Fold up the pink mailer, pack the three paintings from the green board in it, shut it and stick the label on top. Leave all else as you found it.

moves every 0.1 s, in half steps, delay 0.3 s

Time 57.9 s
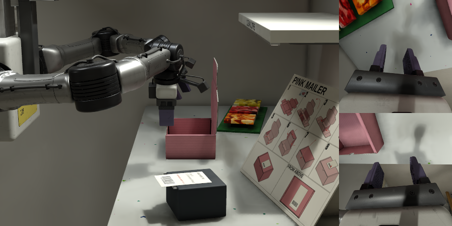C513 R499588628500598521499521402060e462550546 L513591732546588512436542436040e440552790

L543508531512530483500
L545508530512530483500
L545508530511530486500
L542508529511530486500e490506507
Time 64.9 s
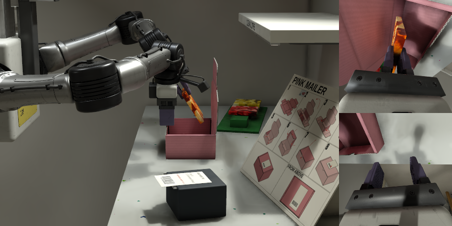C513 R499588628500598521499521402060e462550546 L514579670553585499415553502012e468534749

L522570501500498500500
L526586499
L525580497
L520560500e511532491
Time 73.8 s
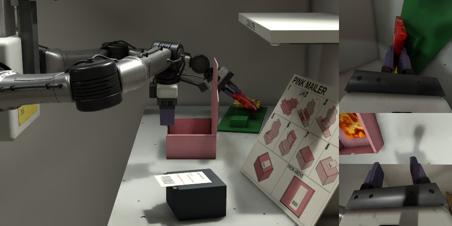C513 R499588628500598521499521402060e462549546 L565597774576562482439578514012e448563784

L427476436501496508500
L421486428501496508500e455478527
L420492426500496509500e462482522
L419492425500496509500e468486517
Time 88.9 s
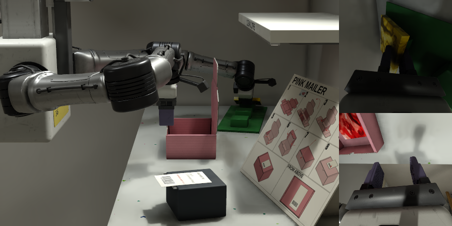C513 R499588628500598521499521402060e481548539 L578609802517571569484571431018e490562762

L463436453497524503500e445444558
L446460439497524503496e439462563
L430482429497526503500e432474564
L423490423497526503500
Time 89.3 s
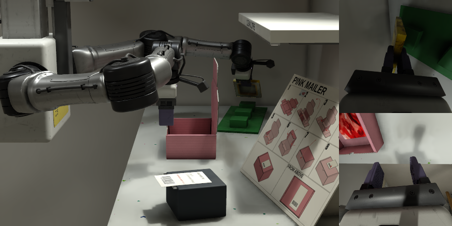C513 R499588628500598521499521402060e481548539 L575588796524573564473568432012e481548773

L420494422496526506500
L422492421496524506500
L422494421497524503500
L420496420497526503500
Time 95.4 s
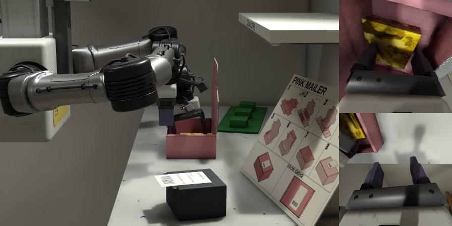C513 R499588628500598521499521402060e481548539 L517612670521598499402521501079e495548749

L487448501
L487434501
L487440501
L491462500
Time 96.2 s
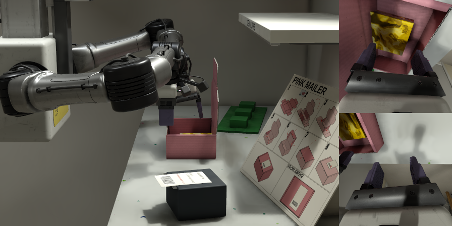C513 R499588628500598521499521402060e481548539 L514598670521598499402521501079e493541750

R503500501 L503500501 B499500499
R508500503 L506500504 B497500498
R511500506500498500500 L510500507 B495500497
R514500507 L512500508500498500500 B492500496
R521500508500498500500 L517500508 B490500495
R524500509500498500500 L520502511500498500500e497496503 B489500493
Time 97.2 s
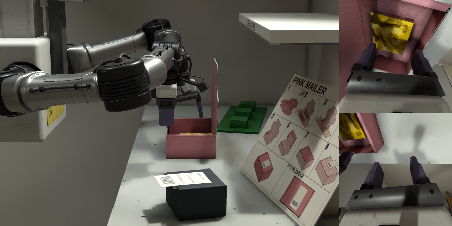C513 R499588628500598521499521402060e477548540 L514598670520598499402520502079e490541750

R535500515500496500500 L529500515502496499500 B484500490
R537500514 L530500517500496500500 B484499490
R535500515500496500500 L530500517 B485499491
R532500512500496500500 L526500514500496500500 B485499491
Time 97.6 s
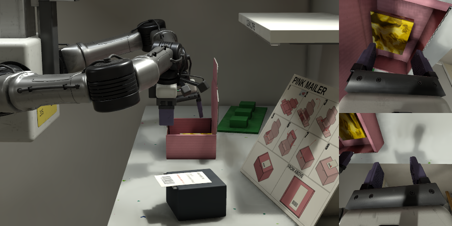C513 R499588628500598521499521402060e469549543 L514598670521598500402521502079e485541749

R531500515 L527500516 B486499491
R528500514501498497500 L525500515500496500500 B487500492
R526500513501496497500 L522500514 B488500493
R523500512 L519500513499498498500 B490499494
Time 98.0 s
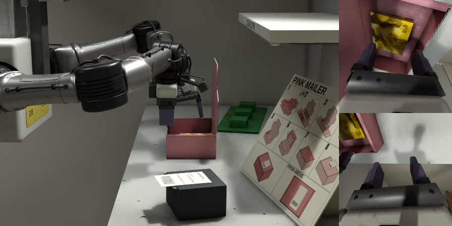C513 R499588628499598521499521402060e463549545 L514598670520598500402520502079e480542747

R519500507500498500500 L514500507499498498500 B492499495
R515498504 L512500503 B493499496
R511498504 L509500505 B495499498
R503500503 L503500503
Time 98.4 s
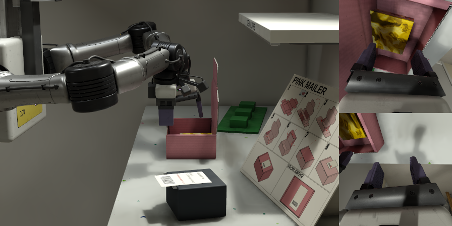C513 R498588628500598521499521402060e459550547 L514598670521598499402521502079e477543747

hold
hold
hold
hold
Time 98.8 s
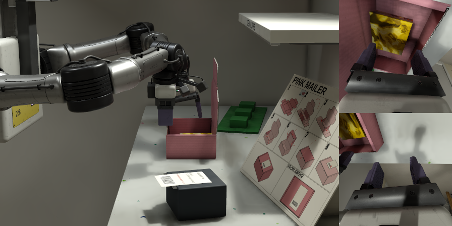C513 R498588628500598521499521402060e458550548 L513598670521598499402521502079e476543747

hold
hold
hold
hold
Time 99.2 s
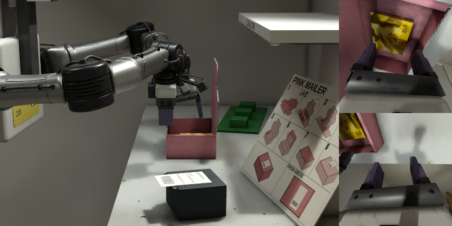C513 R499588628500598521499521402060e458550548 L514598670521598499402521502079e476543747

R500502500
Re500496500 L500502500e502496499
Re502492499 Le502492499
Re501490497 Le502490499
Re501490497 Le502490499
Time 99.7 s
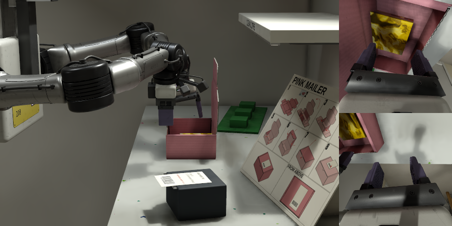C513 R499588628500598521499521402060e458550548 L513598670521598499402521502079e476543747

Re501488497 Le504488498
Re501486497 Le504486498
Re501484497 Le504484498
Re502484499 Le504484498
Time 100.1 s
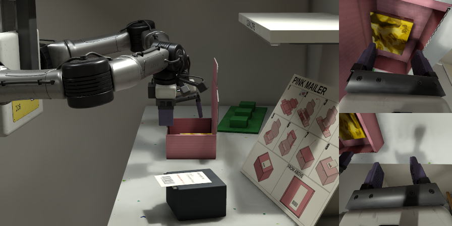C513 R499588628500598521499521402060e458547548 L513598670521598499402521502079e477541747

Re502482499 Le504482498
Re500480500 Le504480498
R500502500e500480500 Le505478496
Re500480500 Le505480496
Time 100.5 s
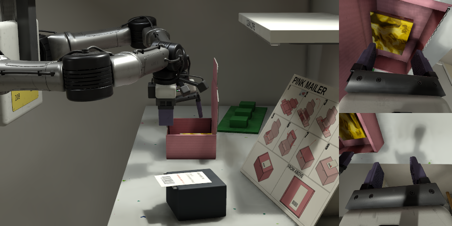C513 R499588628500598521499521402060e458544547 L513598670521598499402521502079e478537746

Re500478500 Le505478496
Re500478500 Le505478496
Re501478502 Le503480497
Re501480502 Le503482497
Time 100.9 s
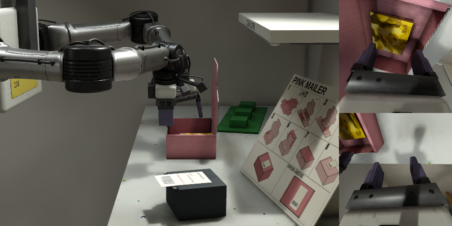C513 R499588628500598521499521402060e458540547 L514598670521598499402521502079e478534746

Re501482502 Le505482496
Re501480502 Le505480496
Re498480501 Le503482497
Re499482503 Le502484495
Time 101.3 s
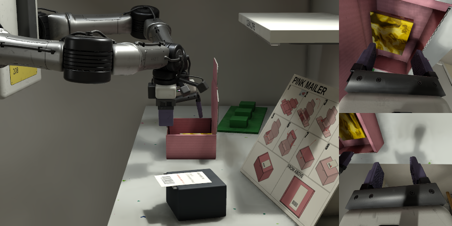C513 R499588628500598521499521402060e458536548 L514598670521598499402521502079e479529745

Re499480503 Le501480493
R500500500e499480503 Le501480493
Re499484503 Le500484496
R500498500e499486503 Le501490497
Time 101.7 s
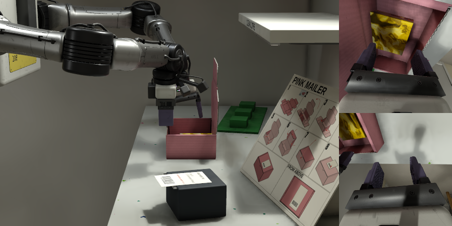C513 R499588628500598521499521402060e458531548 L513598670521598499402521502079e480524743

Re501488502 Le498490496
Re501490502 L500498500e499488498
Re501492502 Le501490497
Re500494500 L500498500e499494498
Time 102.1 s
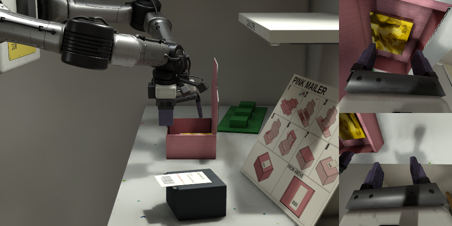C513 R499588628500598521499521402060e458528549 L513598670521598499402521502079e480522742

hold
hold
hold
hold
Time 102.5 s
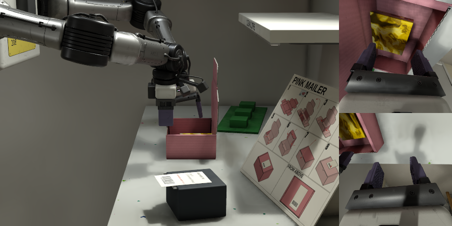C513 R499588628500598521499521402060e458526549 L514598670521598499402521502079e480520741

hold
R511488506499484498476 L504486518499500503460
R523480512498468496500 L507474539498500505460
R528476518499462494500 L510468550498500505460
R527476516499462494500 L508468547498500505500
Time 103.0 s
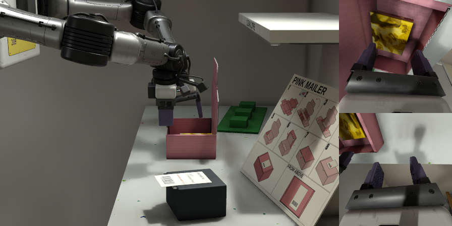C513 R499588628500598521500521402060e458526549 L513598670521598499402521502079e480520741

R526476514498464495500 L506468543496500506466
R527476516498464495500 L507468545496500506500
R527478516498462495500 L509468549499500507500
R528478514499462494500e512484527 L508470547499500507500e486478533
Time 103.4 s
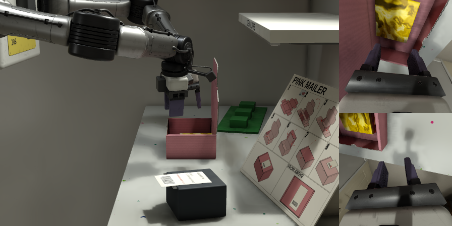C513 R505583631498598520528520406036e461524554 L515591680517599497401517502056e477517750

R528476514500462496500e513482529 L509470544498500505500
R526476514498462495500 L509470544498500505500
R526478514498462495500 L508470547499500507500
R526478514499464494500 L508468547498500505500
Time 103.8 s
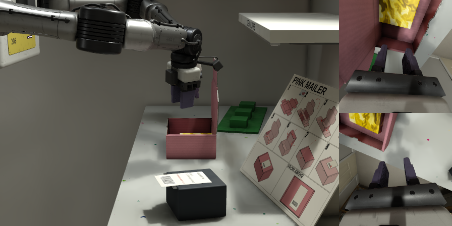C513 R511577635497598518557517419036e465520561 L517583691512599495401512501036e472512760

R528478514499464494500 L509470544498500505500
R529480511498462495500 L511472543496500506500
R532486507498462495500 L514474540497500508500
R535492504498464495500 L518474536499500507500
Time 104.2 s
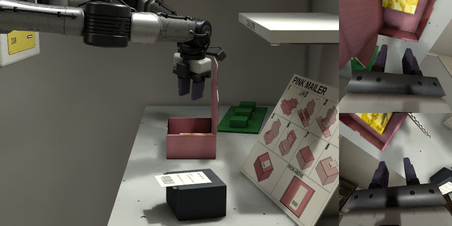C513 R516573638496599516575514435036e467519566 L519578700508600494400508501036e469510765

R538494500498462495500 L524478529498500505500
R539496500499462494500 L530482523498500505500
R539498500499462494500 L540486515498500505500e515492480
R539498498498464495500 L547492503498500505500
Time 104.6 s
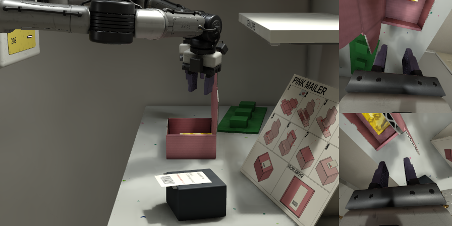C513 R524570639496599513592509462036e469518575 L523572709502600492400503501036e466508769

R539496500498464495500 L555494499498500505500
R537496499499464494500 L550496499498500505500
R522498499500478496500 L532496498
R506500499499492498500
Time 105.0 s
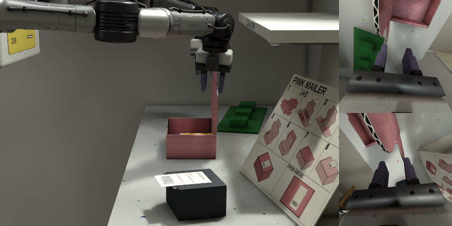C513 R532570639496599511599506485036e470518581 L531570710498600490400499501036e468508766

L500502500500500500500
hold
R500504500500500500486 L500504500500500500486
R500526500e498506501 L497526499
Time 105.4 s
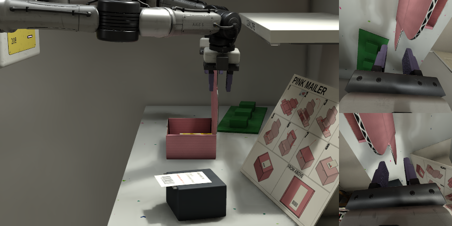C513 R536569639497599510600503499036e471518586 L537569710497599490400497502036e472509760

R497550499501500497500 L496550500501500497500
R496560500 L494562501
R496556500501502497500 L494558501498500496500e502518499
R498536501 L497536499e500508500
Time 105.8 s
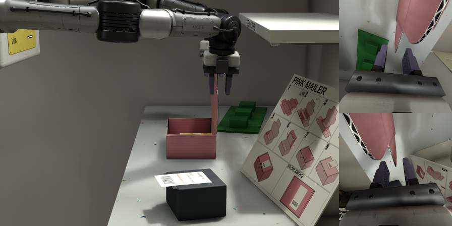C513 R536573639497599510600503499029e471519586 L537573710497599490400497502036e472510760

R500512500499500498500 Le500504500
hold
R500498500500500500478 L501498502500498500478
hold
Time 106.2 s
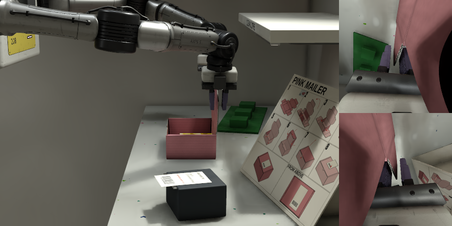C513 R535583639499599511600502498022e470524586 L536583710499599489400499502022e472514760

hold
hold
hold
hold
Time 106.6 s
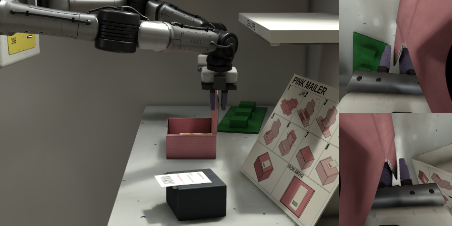C513 R535583639499599511600501498010e470524586 L536583710499599489400499501019e472515760

hold
hold
R500500500500502500500 L499500498500498500500
R494500501500514500500 L493500499502486499500
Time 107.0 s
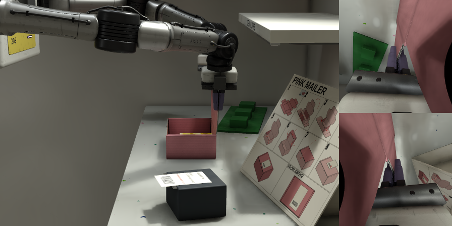C513 R535582639499599511600501498002e470524586 L536583710499599489400499501002e472515760

R487500501500528500500 L488500499502472499500
R486500502500536500500 L486500498500464500500
R486500504498538501500 L486500498501464502500
R486500504500538500500 L485500496501464502500
R485500507500536500500 L487500495502462499500
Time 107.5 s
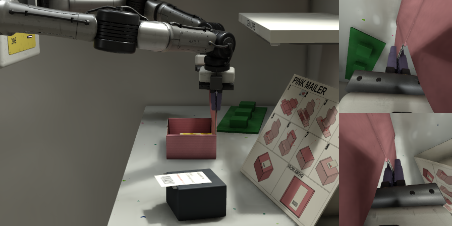C513 R533582639501599510599501484002e470524584 L534583710501599489401499487002e471514762

R485500507500536500500e500490491 L487500495500462500500e497490508
R486500508498536501500 L486500493501464502500
R488500508498538501500 L488500492501464502500
R489500509498538501500 L487500491501464502500
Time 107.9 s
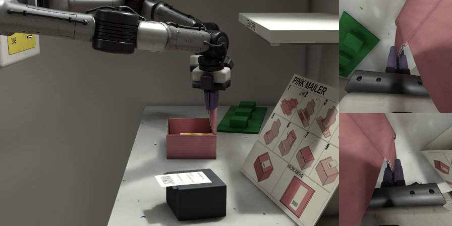C513 R530582640504599510589501455002e470523580 L531583709504599490410499457002e469513764

R489500509500536500500 L489500490501462502500
R489500509500536500500 L489500490501462502500
R490500511500536500500 L491500489501464502500
R492500512500536500500e499500503 L491500489501464502500e504490494
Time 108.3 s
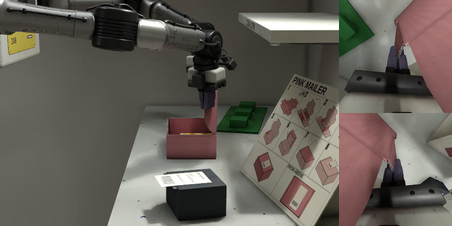C513 R528582642506600508576501435002e470523579 L528583708506599491422499437002e469512765

R492500512500536500500e504494509 L491500489503464501500
R492500512500536500500 L491500489502464499500
R491500513499536498500 L490500487501464497500
R489502514499538494500 L490502487500464496500
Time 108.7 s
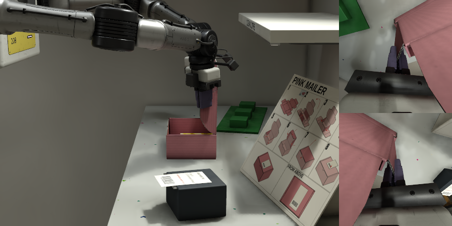C513 R526582644508600506556501417002e470522580 L526582705508600494442499419002e469511765

R489504514500538491500 L490504487499462494500
R490504516501536493500 L489504485499462492500
R491504515501536493500 L490504487499464494500e504492494
R493504514501536493500 L492504486497464493500
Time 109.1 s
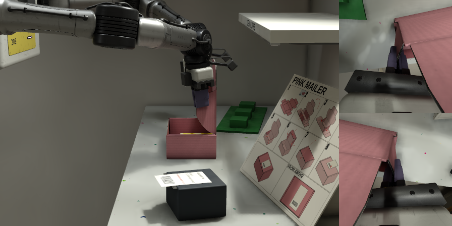C513 R523583647513599503528499404002e470522581 L524583702513599497469501405002e469511764

R493504514503536492500 L493504485497464493500
R493506514504534489500 L493506485496464491500
R487510510502526479500e499494494 L487510491496474482500
R478516505501514469500 L479516497497486470500
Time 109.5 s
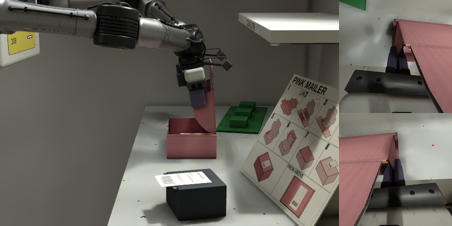C513 R522583650518598500505500400002e470522582 L522584700518598499493500400002e470510763

R474522501500506462500 L473522499499494465500
R476524500500502462500e498504490 L476524500499498463500e488518517
R479526498500500462500e496516491 L478524501501500464500
R481526498499498463500e495520489 L481526502501502464500
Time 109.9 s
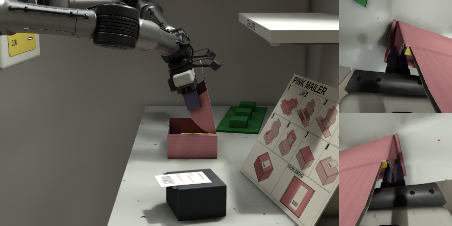C513 R518586652535594498489502401002e470521581 L519586698535594501508498400002e469512765

R481530498496496462500 L481530502501504464500
R484528499496496462500 L484528503503504463500
R486530498496498462500 L486528502503502463500
R488528499498498466500 L490526502502502466500
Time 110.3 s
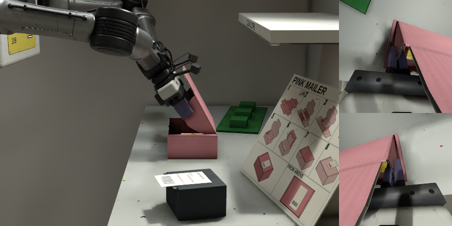C513 R513592652562578498492504400002e469525578 L514592698563578500505496400002e466520769

R493518499499498478500 L494516501502502479500
R497506499499500492500
hold
hold
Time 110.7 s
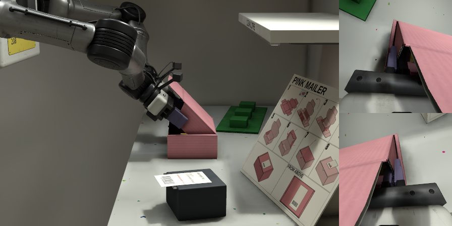C513 R511597651578562499495504400002e468532579 L511598698579562500502496400002e464530769

hold
hold
R501502502501500497518
hold
hold
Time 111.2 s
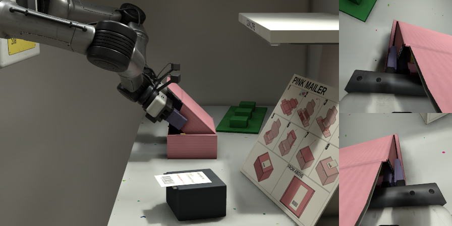C513 R511597651578562498495504400002e468532579 L511598698579562500502496400002e464530769

R500500500
L500500500
hold
R483488497e503488501
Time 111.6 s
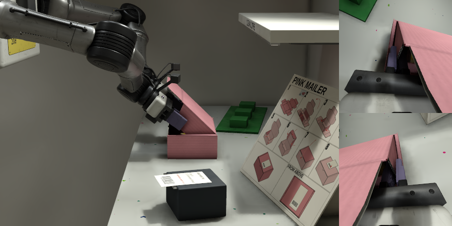C513 R511597651579562499495504400012e468533579 L511598698579562500502496400002e464530769

R451468494
R443460476
R457470449499500503500e492476449
R476474434498500505480e489468437
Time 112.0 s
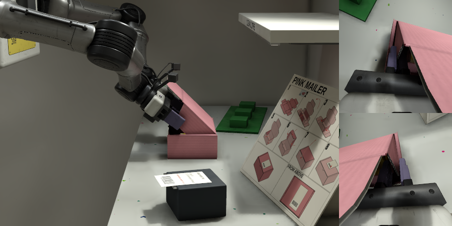C513 R506594651579561499495504400020e468531578 L512597698578562500502496400002e464529769

R487470438500500509500e486464436
R493460459501500517500e489456452
R496446486501500526500
R498436505499498531500
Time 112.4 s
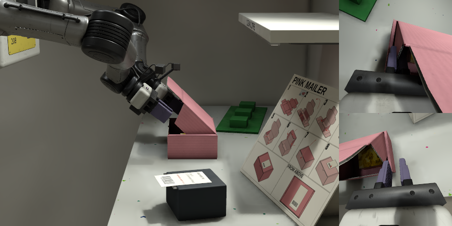C513 R499588639577564499495504400020e466524565 L512598698578562500502496400002e464529769

R499432516498498534500
R498434525499498536500e505442515
R499444536499498536500e508450527 Le502496499
R499458547501498535500e512468541
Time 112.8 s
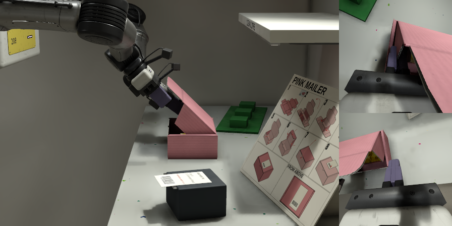C513 R499575639561579499495502400000e465513562 L511598698578562500502497400002e464529769

R499474560501498535500e516486554
R499490571500498538500e519498570
R498496578500498538500
R499498580501498535500
